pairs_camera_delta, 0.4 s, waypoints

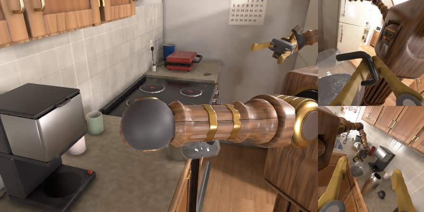R 405 -198 918, -79 33 -51, -60 -54 59, 100. L 167 71 773, 96 -6 29, 27 -17 -95, 5. Camera 657, -1 -90 -43

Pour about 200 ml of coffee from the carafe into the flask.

R: position x=+0 y=-1 z=+0 rotation rx=+0.0 ry=+0.1 rz=+0.1 | L: position x=+0 y=-96 z=+3 rotation rx=-10.7 ry=-1.8 rz=-5.4 grip=-5
